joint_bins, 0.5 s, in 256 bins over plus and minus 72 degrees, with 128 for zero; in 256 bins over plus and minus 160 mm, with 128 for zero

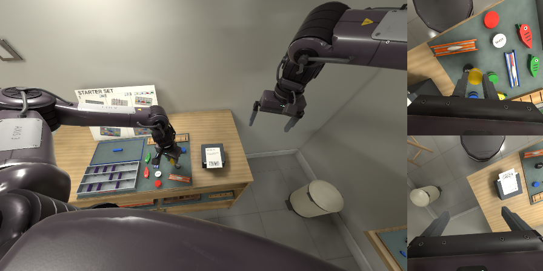R joints 128 27 -119 98 -75 32 157, 496 -128 1187, 0 0 -100, 0 100 0, 110. L joints 88 54 -115 109 -64 -10 133, 406 244 926, 0 0 -100, 18 98 0, 30. Torso joints 851. Base. Camera 129 18 1554, 59 14 -80, 23 -97 0

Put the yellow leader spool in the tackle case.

128 128 128 128 128 128 128 255 129 177 124 140 130 123 89 57 128 128 128 128
